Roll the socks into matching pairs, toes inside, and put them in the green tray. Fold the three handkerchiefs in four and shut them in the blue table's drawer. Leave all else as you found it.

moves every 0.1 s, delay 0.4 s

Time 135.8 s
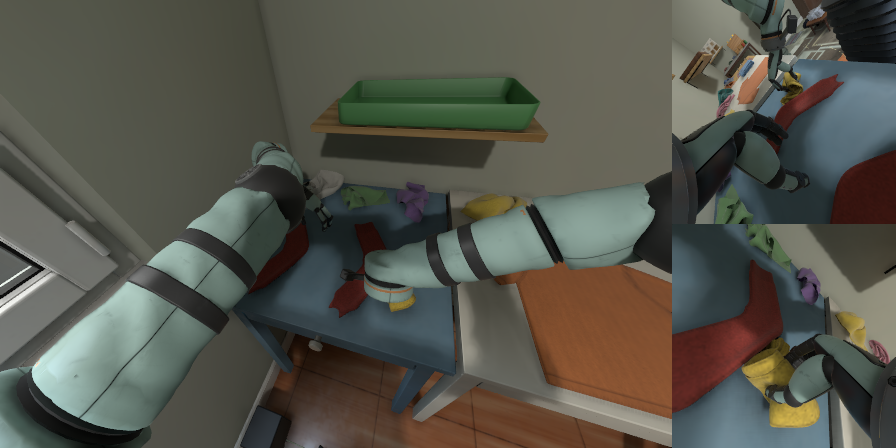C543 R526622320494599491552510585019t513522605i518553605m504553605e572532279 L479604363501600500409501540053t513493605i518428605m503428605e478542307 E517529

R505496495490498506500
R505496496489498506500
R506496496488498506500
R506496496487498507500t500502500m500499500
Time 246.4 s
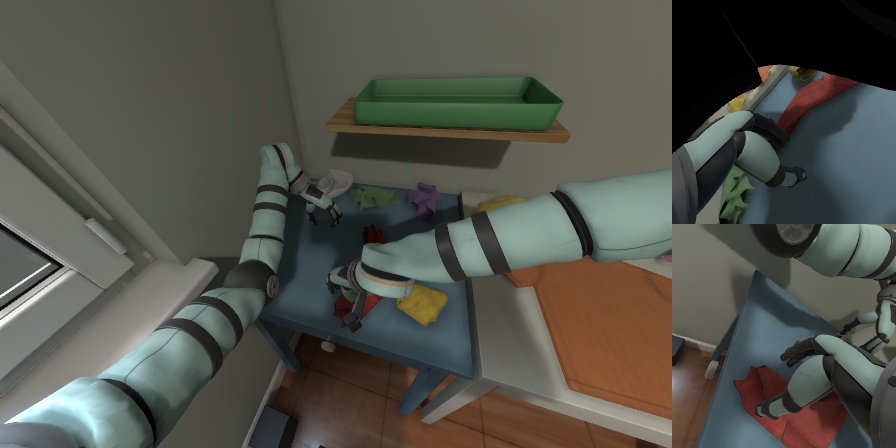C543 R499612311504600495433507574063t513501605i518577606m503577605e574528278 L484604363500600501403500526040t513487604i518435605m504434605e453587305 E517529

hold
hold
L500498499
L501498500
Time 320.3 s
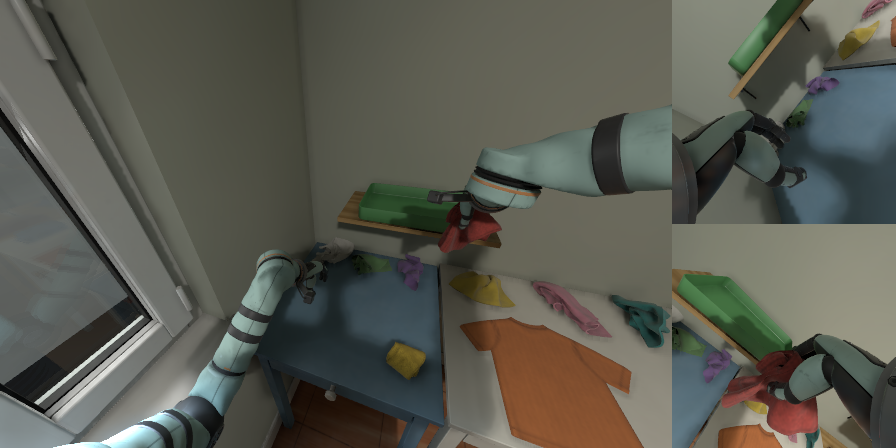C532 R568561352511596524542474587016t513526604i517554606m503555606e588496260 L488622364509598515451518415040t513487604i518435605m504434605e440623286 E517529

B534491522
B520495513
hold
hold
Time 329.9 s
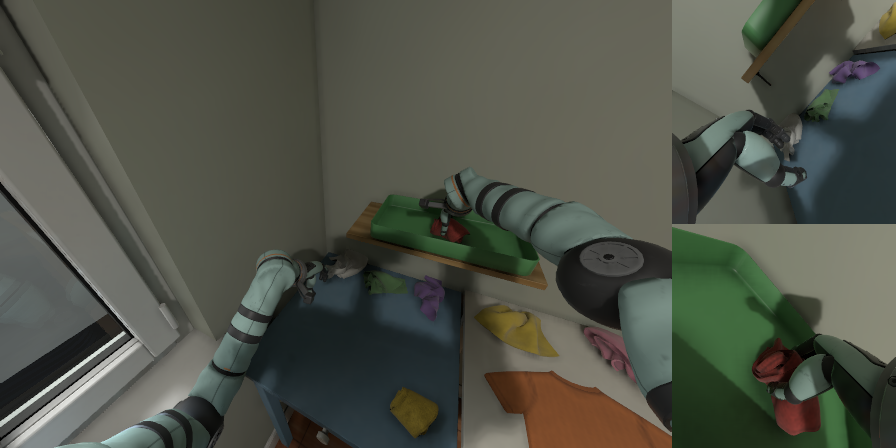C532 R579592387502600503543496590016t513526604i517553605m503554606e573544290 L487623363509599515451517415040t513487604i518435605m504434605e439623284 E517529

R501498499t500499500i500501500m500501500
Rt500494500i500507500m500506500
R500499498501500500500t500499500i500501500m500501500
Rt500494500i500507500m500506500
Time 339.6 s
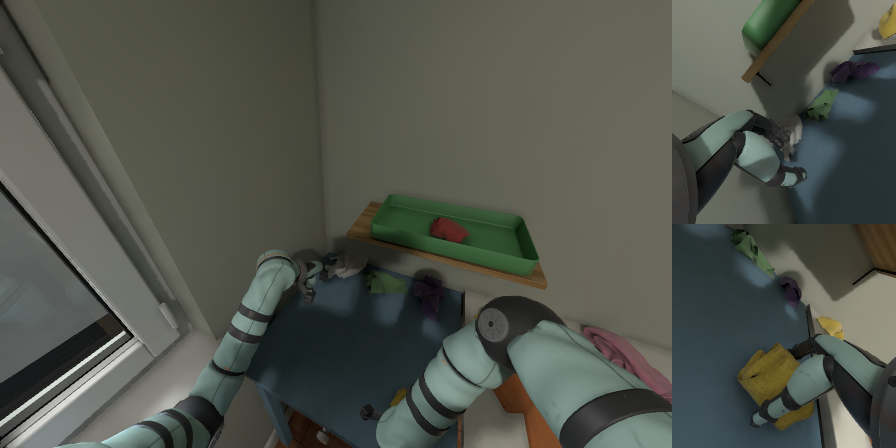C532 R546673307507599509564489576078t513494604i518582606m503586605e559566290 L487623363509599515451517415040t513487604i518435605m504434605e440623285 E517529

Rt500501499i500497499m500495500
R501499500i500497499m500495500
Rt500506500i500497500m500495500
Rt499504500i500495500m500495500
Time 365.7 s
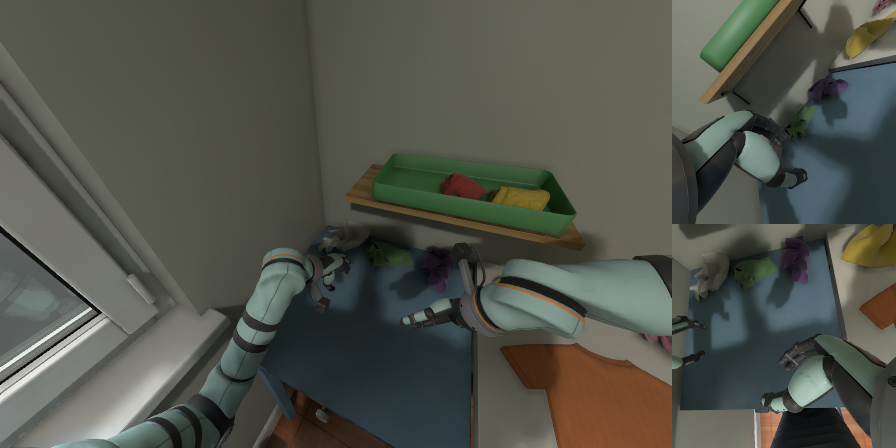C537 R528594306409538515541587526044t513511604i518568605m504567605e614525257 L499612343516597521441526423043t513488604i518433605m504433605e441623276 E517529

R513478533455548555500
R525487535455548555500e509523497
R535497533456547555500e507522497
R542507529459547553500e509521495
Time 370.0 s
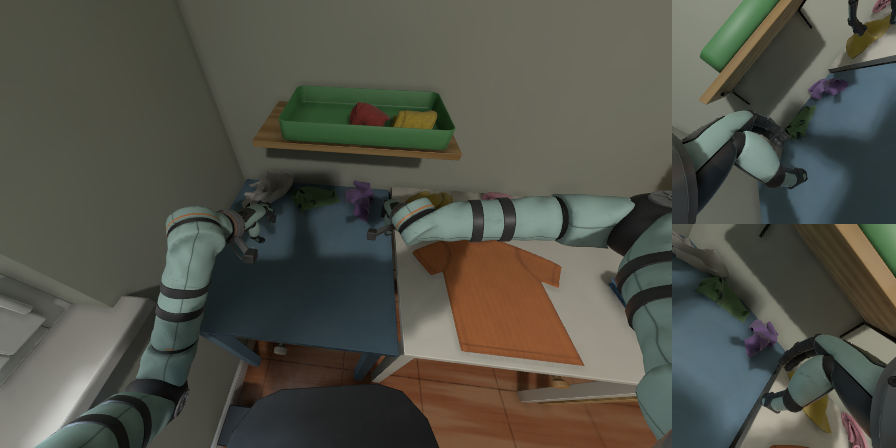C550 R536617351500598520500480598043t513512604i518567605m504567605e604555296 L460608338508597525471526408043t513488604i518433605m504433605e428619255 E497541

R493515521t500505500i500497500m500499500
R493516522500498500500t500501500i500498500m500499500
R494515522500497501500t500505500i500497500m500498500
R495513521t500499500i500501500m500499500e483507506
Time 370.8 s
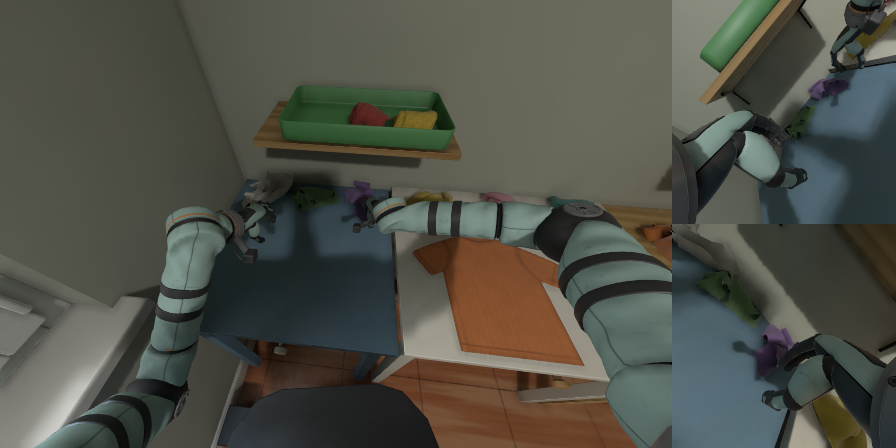C550 R529632370498598520493480598038t513515604i518565605m504566605e590565302 L460608338508597525471526408043t513488604i518433605m504433605e428619255 E497541

hold
R500501500500498500500t500501500
R501505502500495500500t500502500i500498500m500498500
R501509504499492500500t500505500i500497500
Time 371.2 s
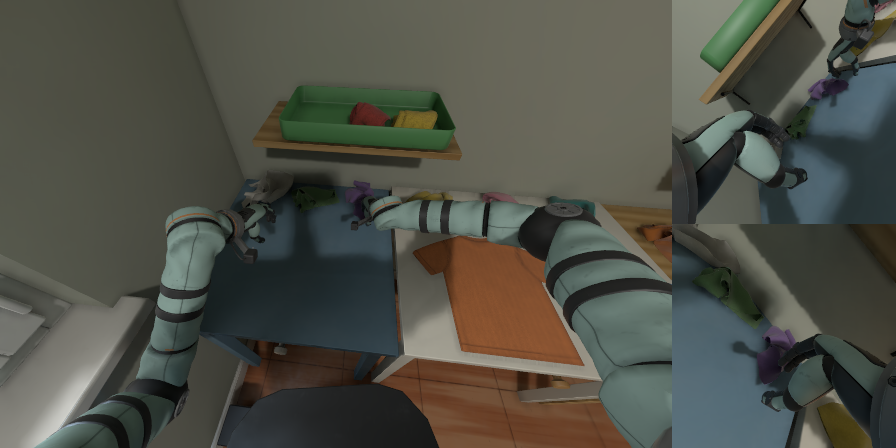C550 R528634373499598521491479597040t513513604i518566605m504566605e588566302 L460608338508597525471526408043t513488604i518433605m504433605e428619255 E497541

R501512505498490500500t500502500i500498500
R501513506498491500500t500505500i500497500m500498500
R500512506498494500500t500499500i500499500m500499500
R499511504496497499500t500499500
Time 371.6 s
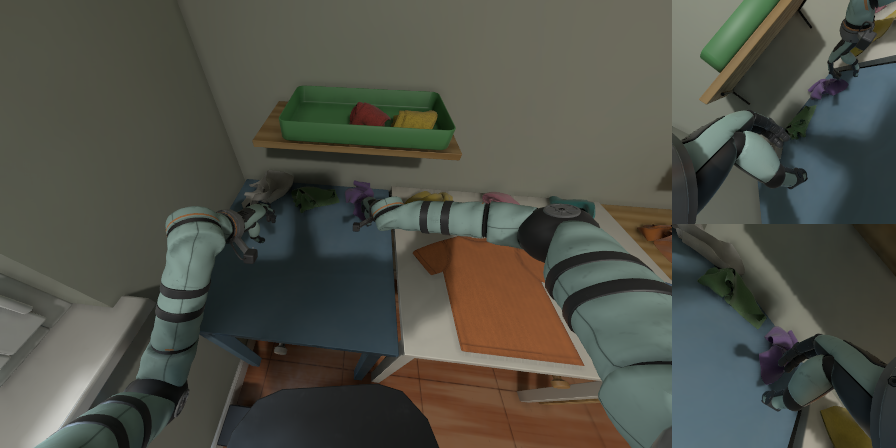C550 R529637375497598520484480597037t513515605i518564605m504564605e588567302 L460608338508597525471526408043t513488604i518433605m504433605e428619255 E497541

R500510504495499498500
R499509504493500498500
R498507504493500498500e477494508
R498504504494500498500
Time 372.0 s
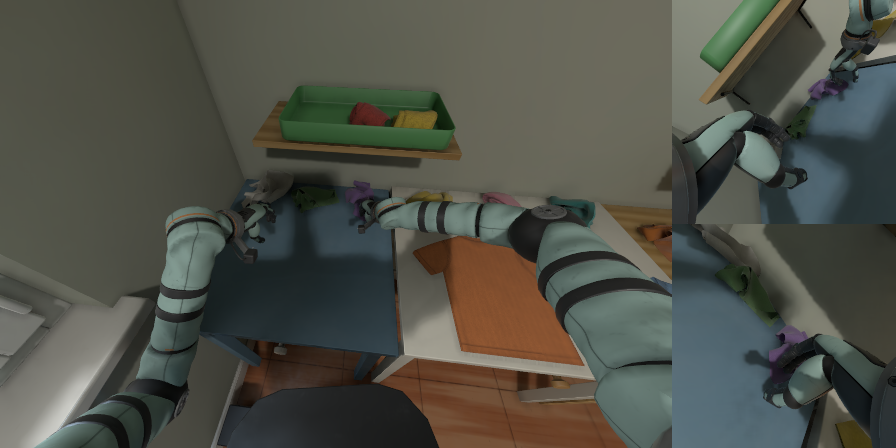C550 R529644377496599515475485595034t513517605i518562605m504563605e584568303 L460608338508597525471526408043t513488604i518433605m504433605e428619255 E497541

R499502502495500499500
Rt500501500
hold
hold
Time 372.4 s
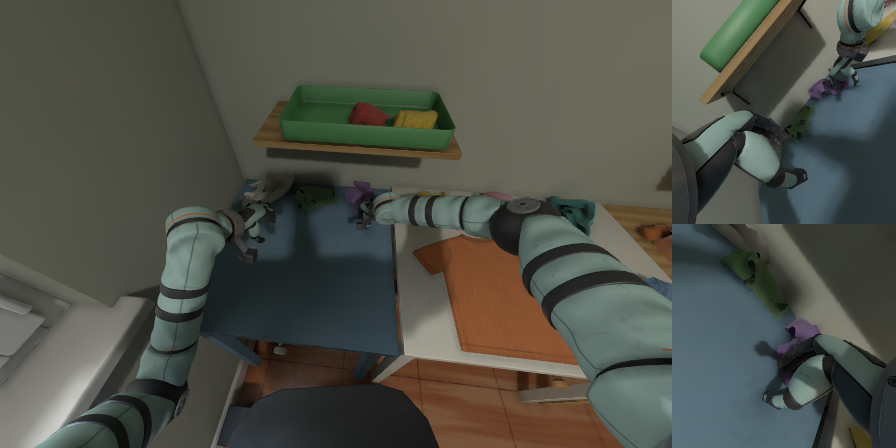C550 R528647379499600505474495596035t513515605i518562605m504563605e576566306 L460608338508597525471526408043t513488604i518433605m504433605e428619255 E497541

Rt501503500i500498500m500499500
R500500500t501508499i500495499m500498499
Rt501516497i500490498m500495499
R500500500t502526493i500485496m500491498
R500500501t502523492i499486496m500491498
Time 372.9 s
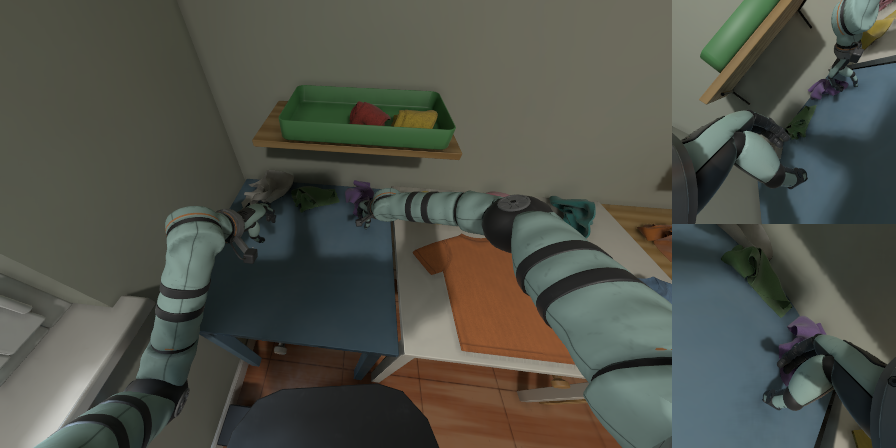C550 R528648380499600502474497596035t512515605i518562605m504563605e574566306 L460608338508597525471526408043t513488604i518433605m504433605e428619255 E497541

R499499501t502521491i499486495m500490497
R499498500t501508497i500493498m500494499
R500498500t499485507i501507504m500501503
R500498501501500500500t500491505i500503502m500503503
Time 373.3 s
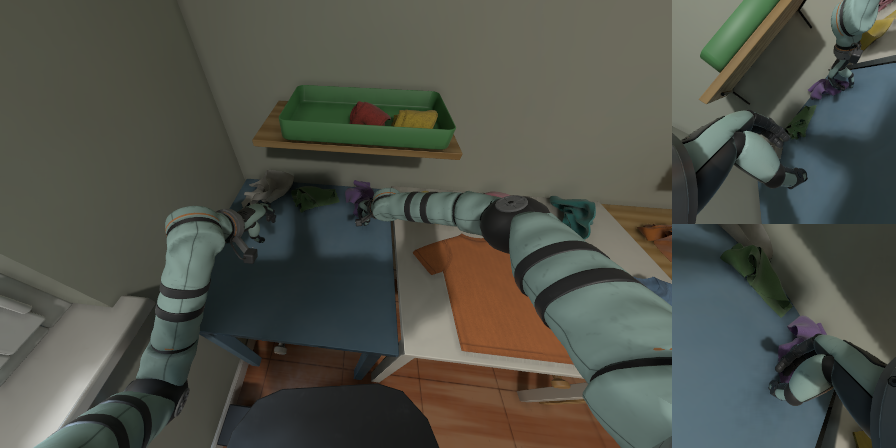C550 R528648380499600502474497596002t514537600i517548602m504555603e573566306 L460608338508597525471526408043t513488604i518433605m504433605e428619255 E497541

Rt499489505i500506502
R499499500501500500500t499498502i500498501m500497501
R499499500502500500500t500504499i500497500m500499500
R500500500t501514495i500491497m500496498
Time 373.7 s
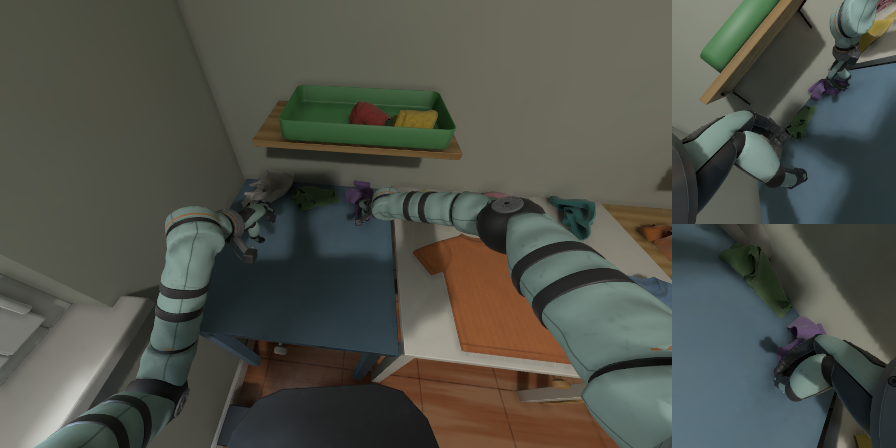C550 R528648382499600503474497596006t513532603i518550604m504551604e572567306 L460608338508597525471526408043t513488604i518433605m504433605e428619255 E497541

R500500500502500500500t503526488i499484493m500492496
R500499500t503520491i499488495
Rt503519490i499486494m500494498
R500498498501500501500t501490504i501503502m500503503
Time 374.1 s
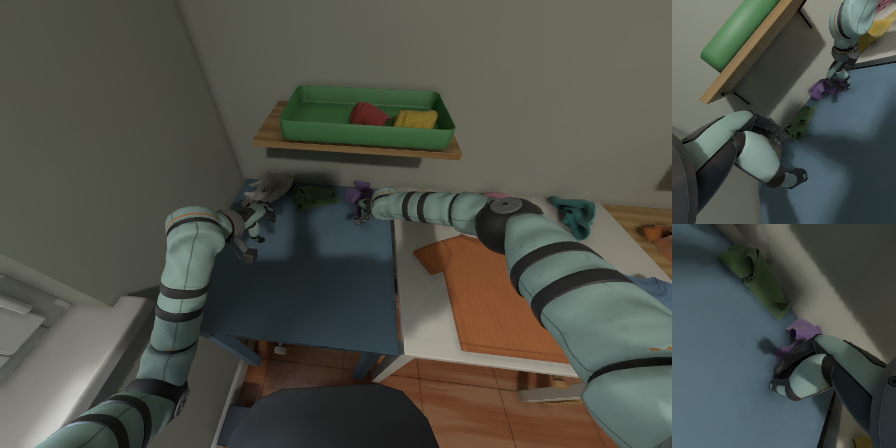C550 R527648382499600505474495596002t513535603i517548604m504550604e572567307 L460608338508597525471526408043t513488604i518433605m504433605e428619255 E497541

Rt501494504i502499501m500500502
R500499499500500500500t501495504m500499502
R500499499t501500502i501496500m500497501
Rt500502501i500496501m500496501
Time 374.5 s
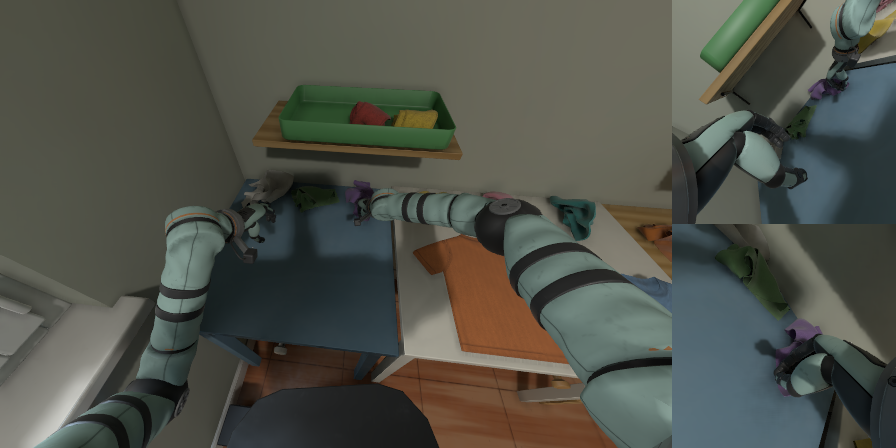C550 R527648383498600507474493596000t511541601i515547604m504546603e572567306 L460608338508597525471526408043t513488604i518433605m504433605e428619255 E497541

Rt500504500i500495500m500495500
Ri500494499m500494500
Rt501505499i499494498m500497499
Rt502517494i498486495m500493497
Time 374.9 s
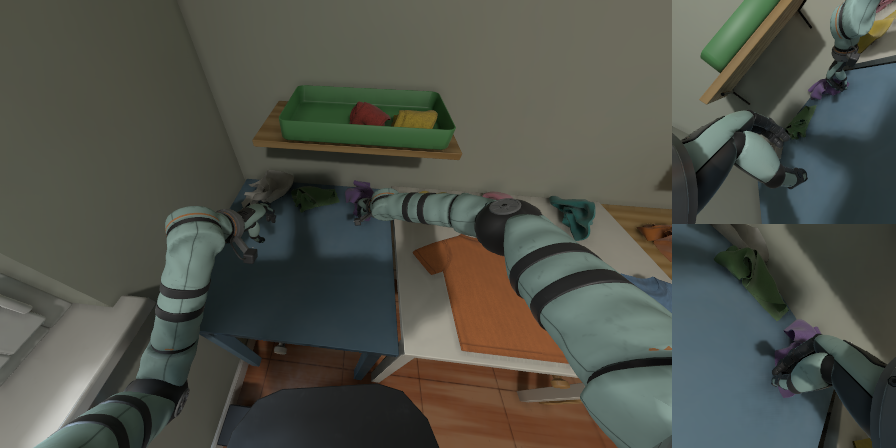C550 R527648383498600507474493596000t512537604i518546605m504545605e572567306 L460608338508597525471526408043t513488604i518433605m504433605e428619255 E497541

R500500497t504530486i497480490m501490494
R500498496501500500500t505535480i497476487m501488493
R500494495t506533481
R500488493502500501500t506530482
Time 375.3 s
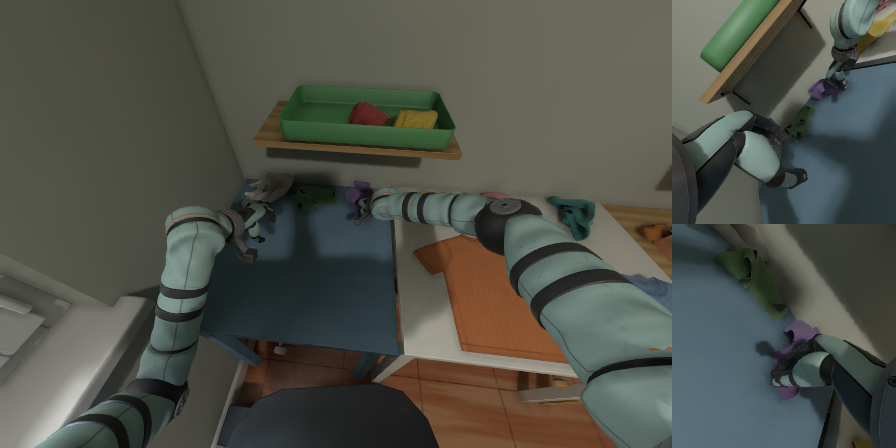C550 R527647383498600507474493596000t512537605i518543606m503541606e572567306 L460608338508597525471526408043t513488604i518433605m504433605e428619255 E497541

R499484491503500501500t506529483
R498483490504500501500
R498483490504500501500
R498484491504500501500
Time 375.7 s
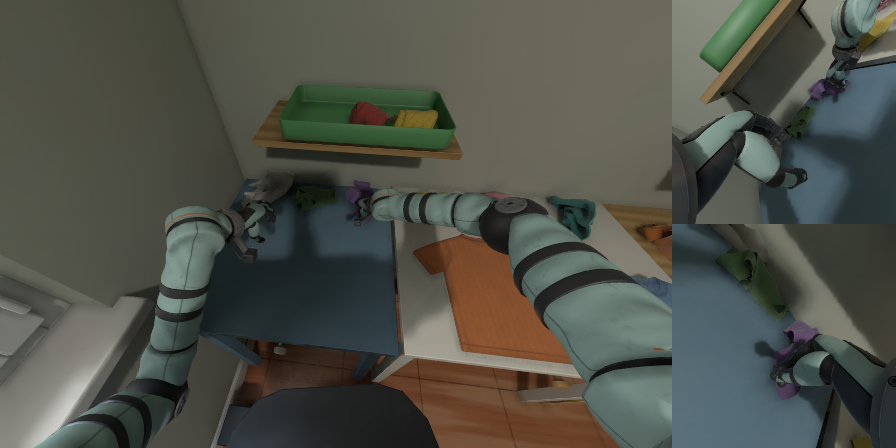C550 R527645381498600509474491596000t512543604i518540605m504540605e575566306 L460608338508597525471526408043t513488604i518433605m504433605e428619254 E497541

R498485492503500501500t501495501i500501500m500501500
R499489494502500501500
R500493496t500495500i500501500m499502500
R500496497t500501498i500497499m499500500
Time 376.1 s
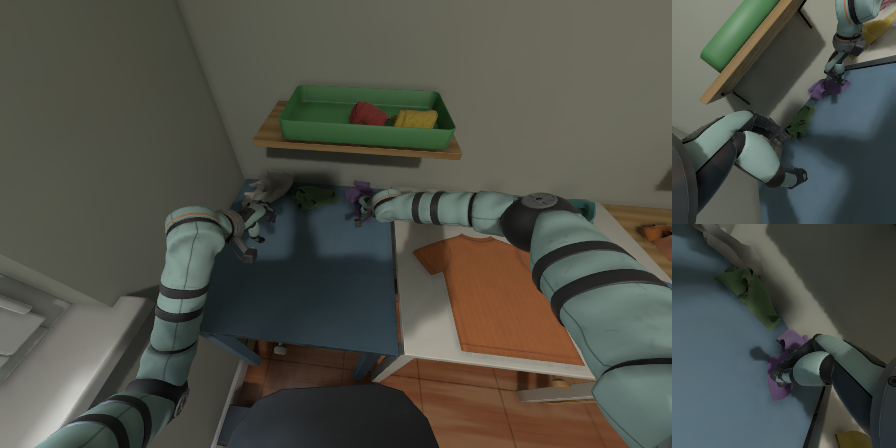C550 R526639378497599515474485595000t512542604i518540605m504540605e582563305 L460608338508597525471526408043t513488604i518433605m504433605e428619255 E497541

Rt500500499i500498500m499500500
Rt500501499i500497499
Rt500501499
R500498499
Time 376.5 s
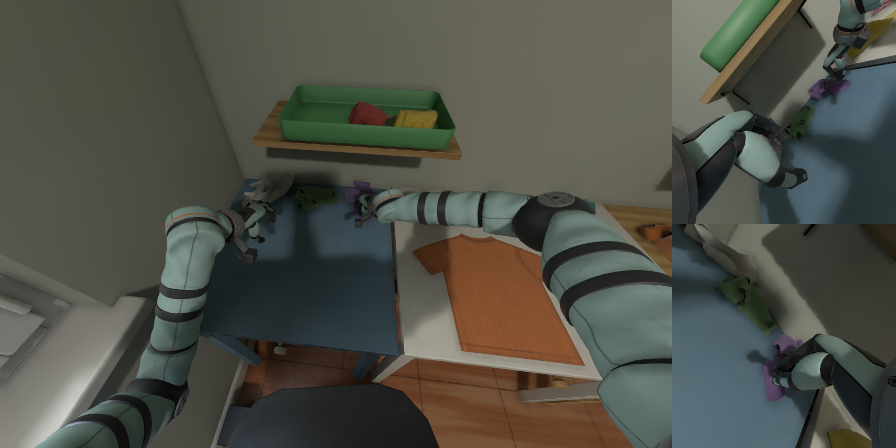C550 R526636376496599517474483595000t512539604i519543606m503541605e585562304 L460608338508597525471526408043t513488604i518433605m504433605e428619255 E497541

Ri500498499
R500498500500499500500t500500499i500499500m499501500e497497501
R501499500500497499500t500497500i500501500m499502500e496496502
R502500501500494498500t500490501i500507501m500508501
R503499502499492497500t500493501i500505501m499506501
R504500503498489496500t500492501i501507501m501507501
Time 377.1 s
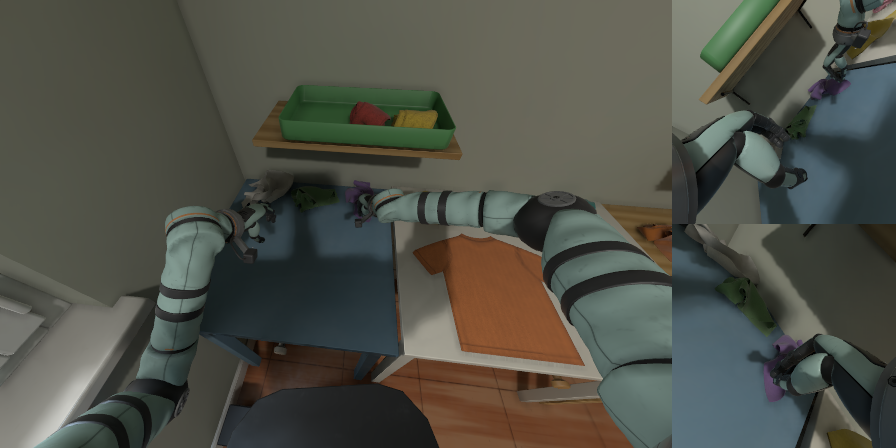C550 R526636377496599517474483595000t511539603i520542605m503541605e585562304 L460608338508597525471526408043t513488604i518433605m504433605e428619255 E497541

R504500504498486495500t500497501i500505500m501502500
R504500504499485494500t501494501i500508500m501505500
R505500504499484494500t501496501
R505500505499484494500t501496500i499508499m500505499e481490505
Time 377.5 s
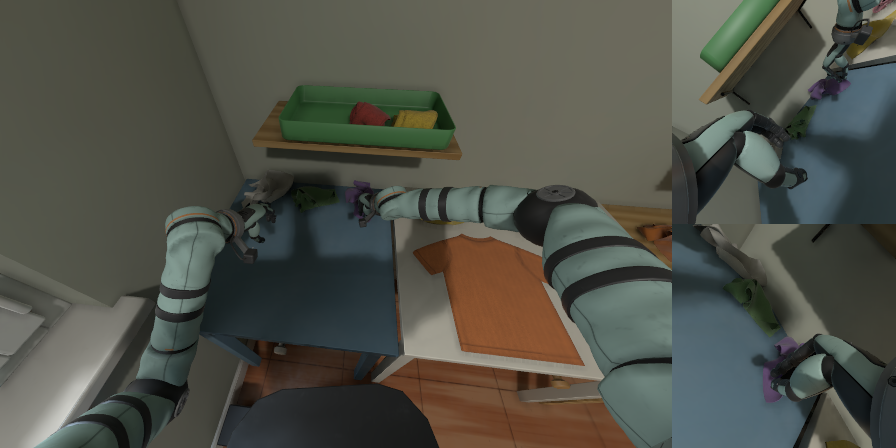C550 R527636378498599515461486591003t511531603i519544606m502548606e583559306 L460608338508597525471526408043t513488604i518433605m504433605e428619255 E497541

R505499507501484493500t501496500i499508499m501505499e496511500
R505500504501484493500i499504499m501503499e506526496
R506502503500484494500t501496500i499505499m501504500e505529495
R505502503500485495500t500496500i500504500m500504500
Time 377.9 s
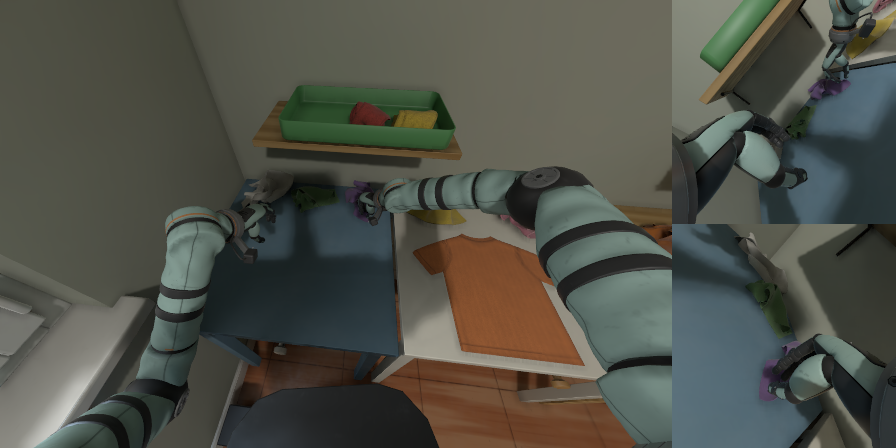C550 R529637381504599513440492579014t512526604i519551606m503552606e576553308 L460608338508597525471526408043t513488604i518433605m504433605e428619255 E497541

R504503502501487496500t500494500i500506500m500506500
R503502501501491497500t500495500
R501503500501494498500t500495500i500505500m500506500
R501504499t500495500i500504500
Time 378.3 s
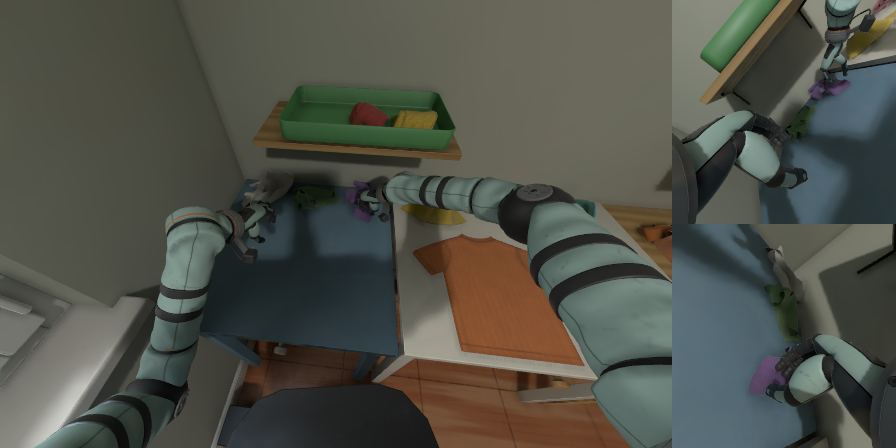C550 R531638384510598515422498563023t513522604i518557605m504557605e578563306 L460608338508597525471526408043t513488604i518433605m504433605e428619255 E497541

R501508498501499499500t500498500
R500510498501499500500t500496500i500504500m500503500
R500512498t500499500i500501500m500500501
R500512498t500497500i500502500m500502500
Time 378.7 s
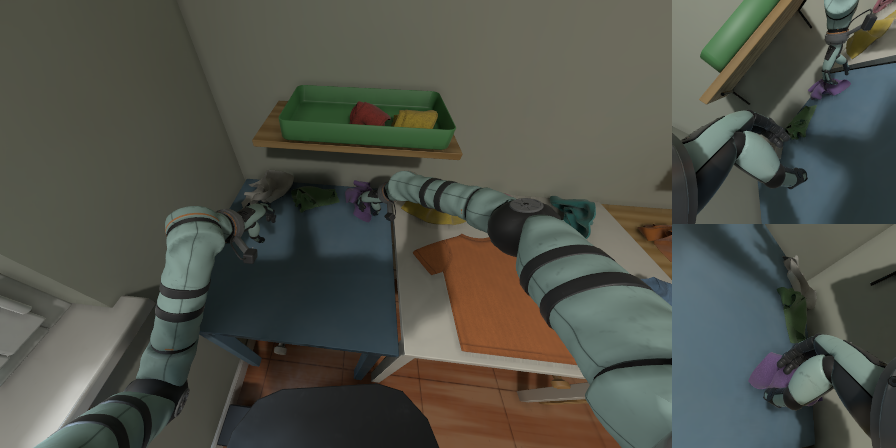C550 R533641384511598517416500555035t513516604i518563605m504564605e577568305 L460608338508597525471526408043t513488604i518433605m504433605e428619255 E497541

R500509498501501501500m500501500
R500505498
hold
hold
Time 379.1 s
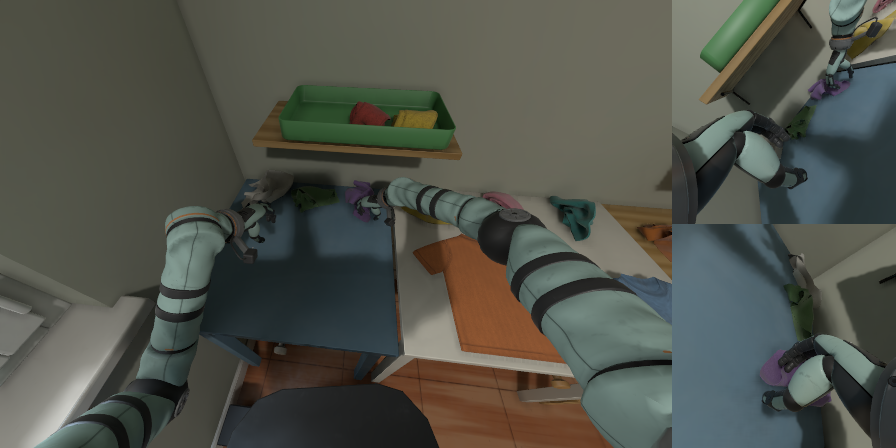C550 R533646384511598518416499554040t512514604i518566605m503565606e574573304 L460608338508597525471526408043t513488604i518433605m504433605e428619255 E497541

hold
R501498497503500504500
R501495495506500508500t501501500i500500501
R501493493507499511500i500499500m500499500
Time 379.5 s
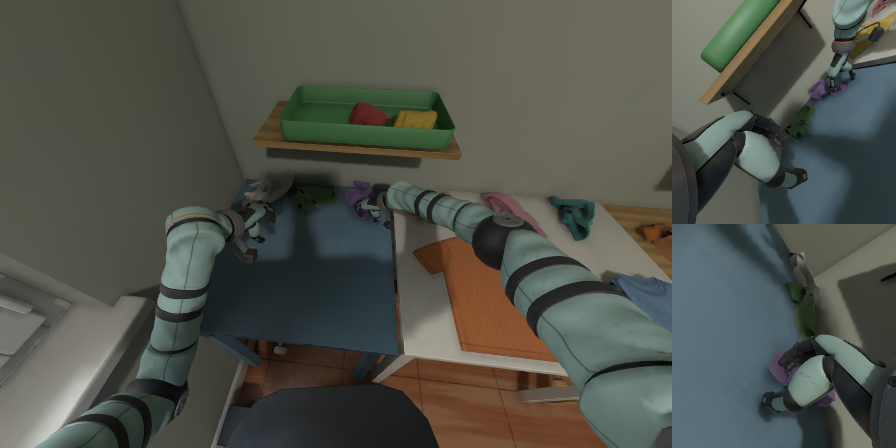C550 R532648385510598519416498555041t512513604i518566605m503566605e573574304 L460608338508597525471526408043t513488604i518433605m504433605e428619255 E497541

R501491493508499512500t501503500i500497500m500497500
R501493494505500508500t500504500m500498500
R500497495t501512499i500493499m500496499
R499500496500500500500t500503500i500497500m500497500
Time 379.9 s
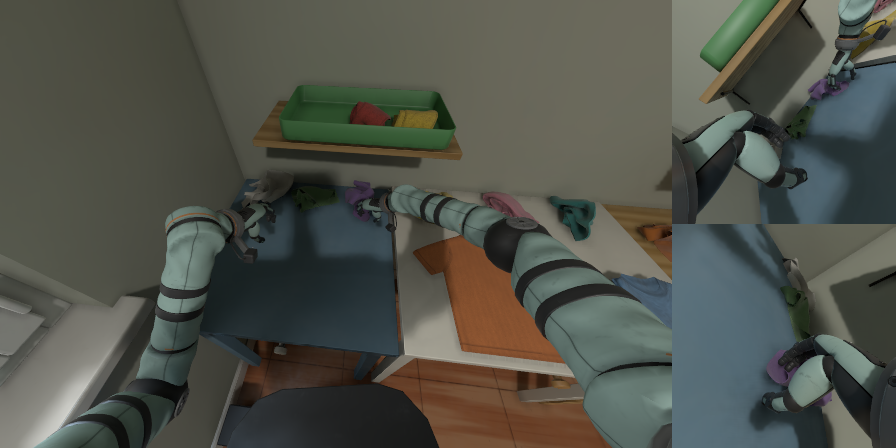C550 R532647384502597524417489554042t512513604i518566606m503567605e578575303 L460608338508597525471526408043t513488604i518433605m504433605e428619255 E497541

R499502497499500497500t500507499i500494499m500496499
R499503498496500493500t499497501i500500501m500499501
R499503500493500490500t500503500i500498500m500499500
R499502501493500490500t500496501i500502501
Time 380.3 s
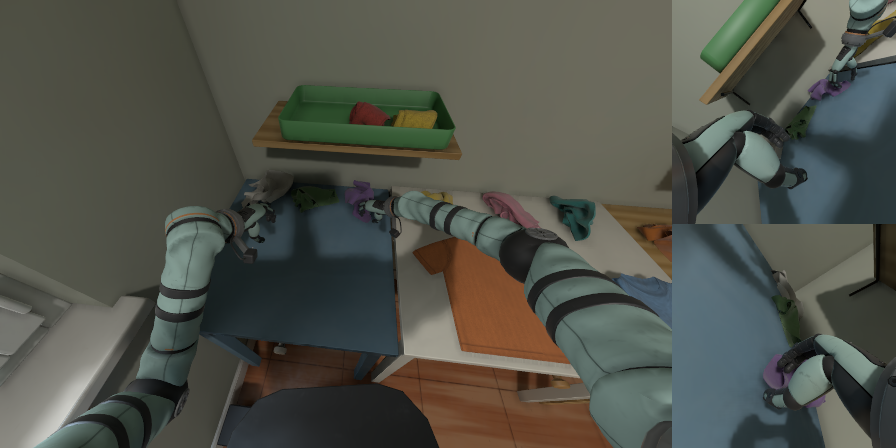C550 R532646382494595529418478553029t513520604i518561605m504563605e585578299 L460608338508597525471526408043t513488604i518433605m504433605e428619255 E497541

R499502501494500491500t500495501i500501500
R499501500497500494500t500493501
hold
Rt500496500i500502500
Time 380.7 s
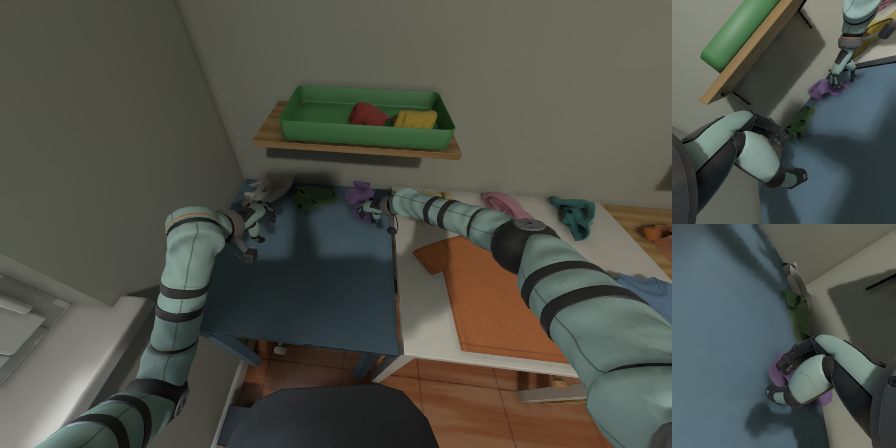C550 R532647383504597522416491554026t513522604i518559605m504561605e581575302 L460608338508597525471526408043t513488604i518433605m504433605e428619255 E497541

hold
Rt500501500i500501500m500499500
Rt501508499i500497500
Rt501516497i500492499m500496499
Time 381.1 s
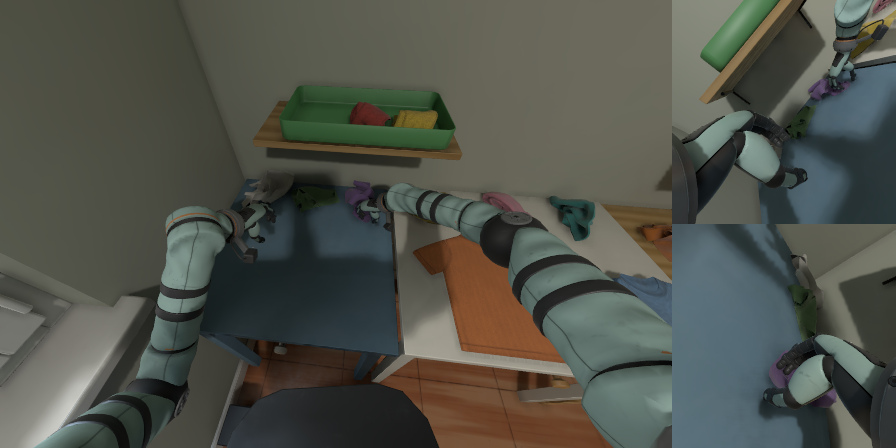C550 R532648383510598519416499554031t513517605i518560605m504561605e576573304 L460608338508597525471526408043t513488604i518433605m504433605e428619255 E497541

Rt502524493i500486497m500494498
Rt502523492i500484496m500492498
Rt501515495m500493499
R499499499t501506498
Rt501506498i499493498m500496500
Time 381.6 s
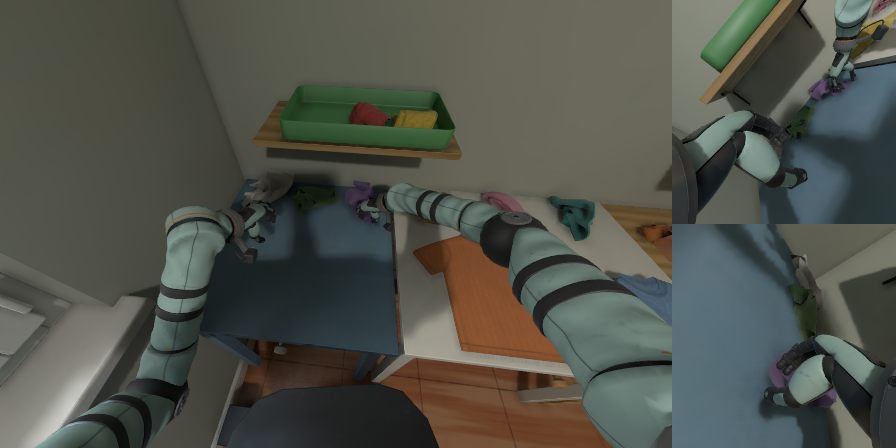C550 R532648383510598519416499554020t513526603i517557605m504559604e576573304 L460608338508597525471526408043t513488604i518433605m504433605e428619255 E497541

R499499499500500501500t501509496i499492497m500496499
R499499499t502510496i499491497m500496499
R499499499t502513495i500489496m500495499
Rt503514494i500488496m500495499
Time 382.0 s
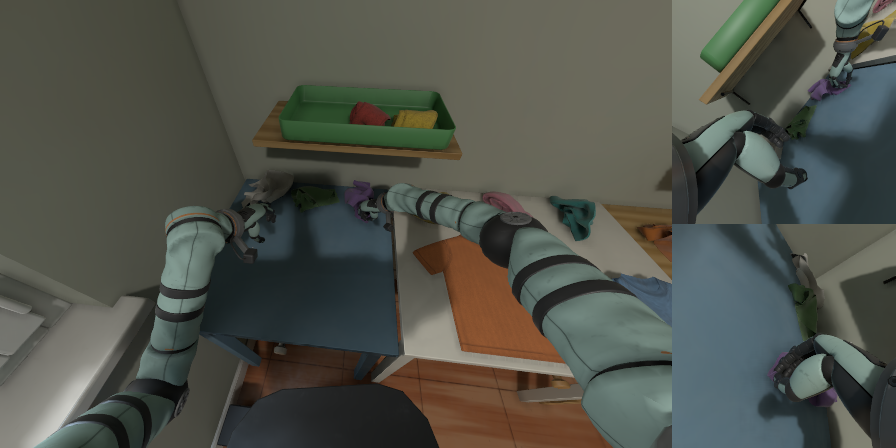C550 R532648383511598519416499554000t513538600i518547603m504551603e575573304 L460608338508597525471526408043t513488604i518433605m504433605e428619255 E497541

R499499499t504515493i499487495m500495499
Rt504514492i498487494m500494498
R499499498t505513493i498488494m501493497
R499498499t504507497i500493498m501495499
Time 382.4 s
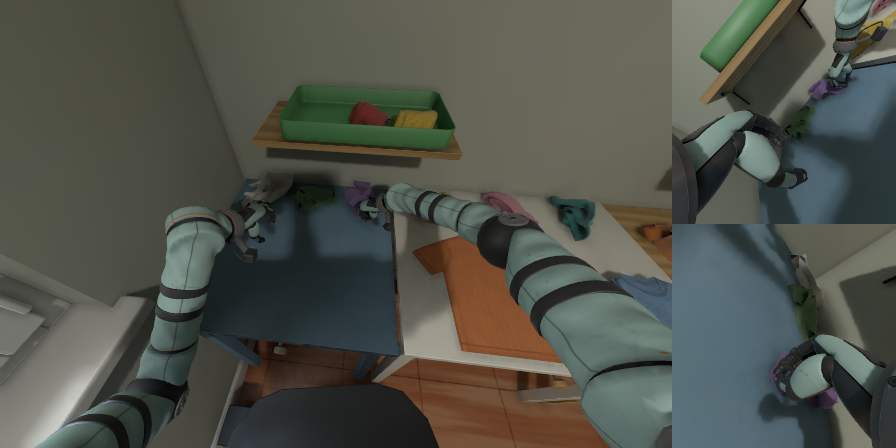C550 R532648383510598518416498554000t512541599i518545603m503547603e575574304 L460608338508597525471526408043t513488604i518433605m504433605e428619255 E497541

Rt503500501i499498500m501498500
Rt503502500i499498499m500496499
Rt503501500i499499499m500496499
Rt503500501i500499500m500496499
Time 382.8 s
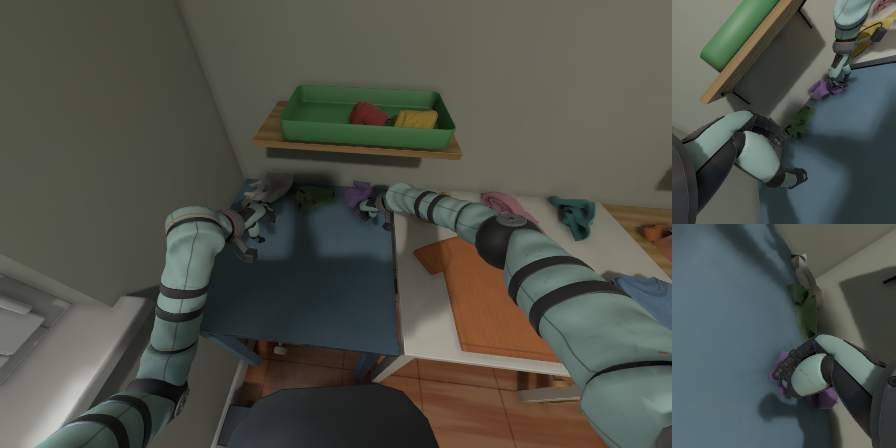C550 R531648383510598518416498554000t511545598i518540602m503547603e574574304 L460608338508597525471526408043t513488604i518433605m504433605e428619255 E497541

hold
Ri500499500
R499499498t504504499i499497499m501494498
Rt504507497i499495497m501493497
Rt504510495i499493496m501492497
Rt505513493i499491495m501491496
Rt505515491i499489494m501490495
Rt505516490i499488493m501489495
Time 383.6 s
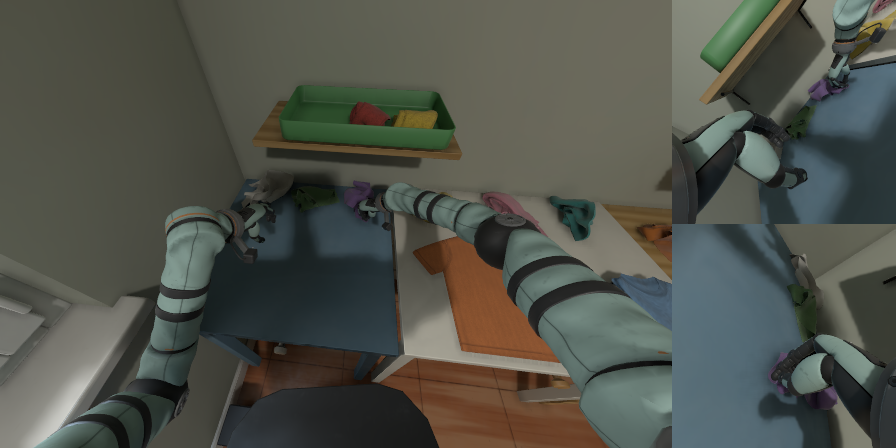C550 R531648384510598519416498554000t510545600i517539603m503547605e574574304 L460608338508597525471526408043t513488604i518433605m504433605e428619255 E497541

Rt505516490
R500498498
R500496497501501501500
R500494496501502501500t505514492i499490495m500491496e505492502
R500490494501503501500t504507496i500495497m500493497
R499486491500504502500t504503499i500497499m500495498
R498484489500505502500t504506497i499496498m501494498
R498483488500505502500t504509496i499494497m501493497
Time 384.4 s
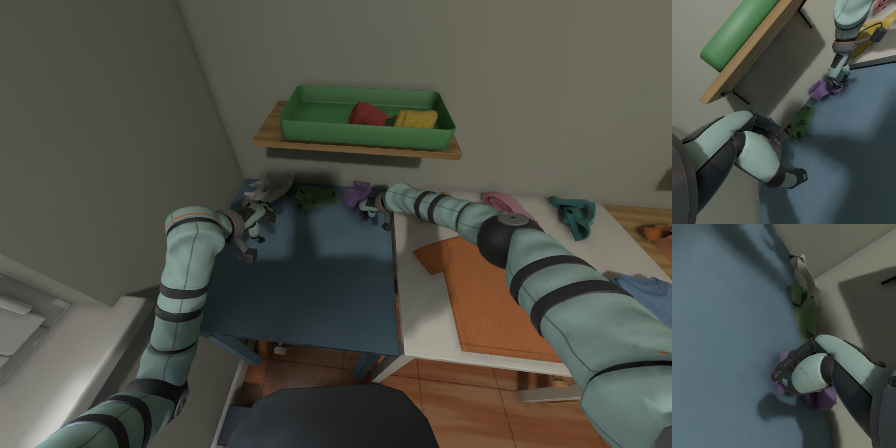C550 R531647383509598519417497555000t511545600i517538602m504547604e575572304 L460608338508597525471526408043t513488604i518433605m504433605e428619255 E497541

R498482487500506502500t504512494i499492496m501492497
R497483486500506503500t505514492i498490495m501491496e495462506
R498484485499506503500t505516490i498489494m501490495e509482499
R497485485499506502500i500488493m501489495e521501494
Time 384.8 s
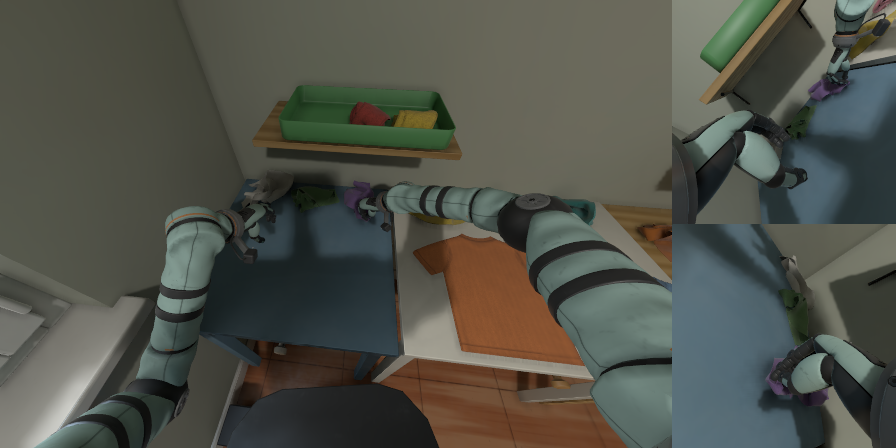C550 R530642379508598519421494561000t511545600i518538602m503546605e580561306 L460608338508597525471526408043t513488604i518433605m504433605e428619255 E497541

R498485486500507502500e521505493
R498486486500508503500
R497485486500509504500i499488493
R496485486499509503500t505514491i499490494
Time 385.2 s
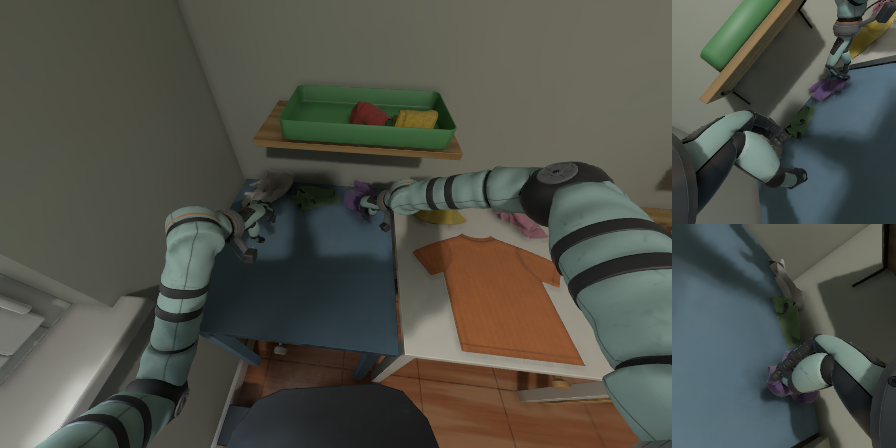C550 R529635374506598519427492568000t511546600i517538602m503546605e585552306 L460608338508597525471526408043t513488604i518433605m504433605e428619255 E497541

R496485486499509503500t505511493i499491495m502492496
R496486486500509503500t505513492i499491495m502491496
R497488487500508503500t505515490i499490494m501490495
R497489489499507503500
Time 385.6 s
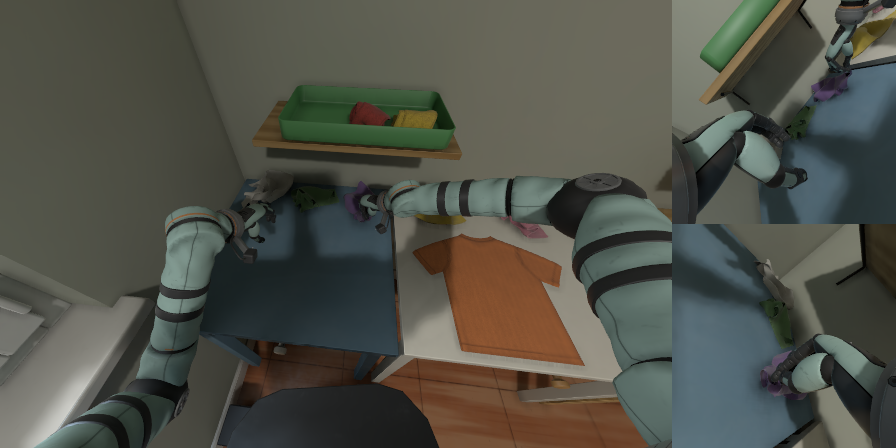C550 R528629369504598518437489577000t511547599i517537602m502545605e592553303 L460608338508597525471526408043t513488604i518433605m504433605e428619255 E497541

R498492492499505502500t504513492i499491495m501491495
R499495495500503501500t504506497i500496498m502495497
R499497497t503500501i500500501m502498499
hold
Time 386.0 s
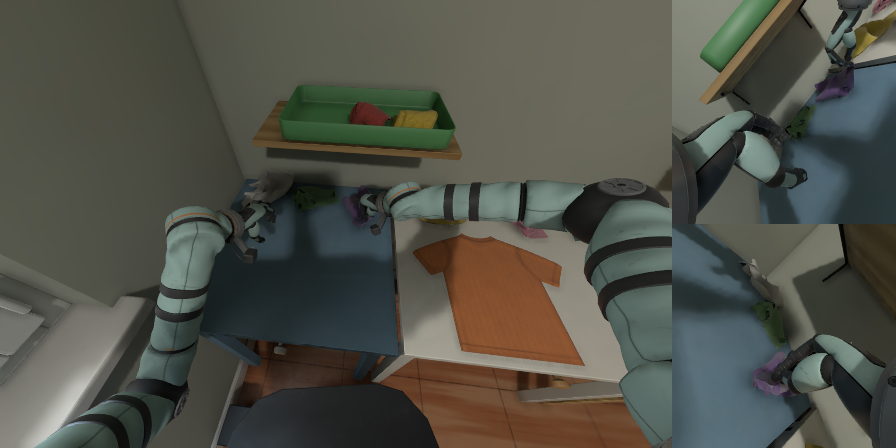C550 R526624364501599517448486584000t511547599i517536601m502544604e596554301 L460608338508597525471526408043t513488604i518433605m504433605e428619255 E497541

hold
Rm501496498
hold
R500497498
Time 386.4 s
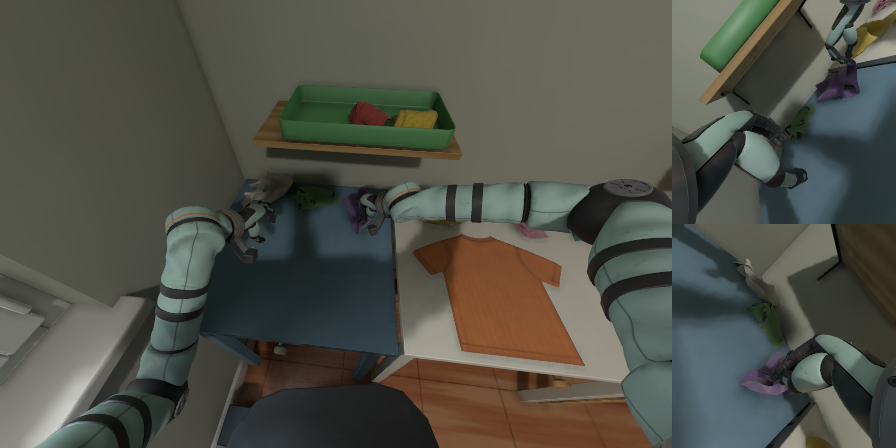C550 R526623362501599517450486586000t512547599i518537602m503545605e597554301 L460608338508597525471526408043t513488604i518433605m504433605e428619255 E497541

R500495496500501501500
R499492494500502501500
R498489492500503501500
R497485489500503502500
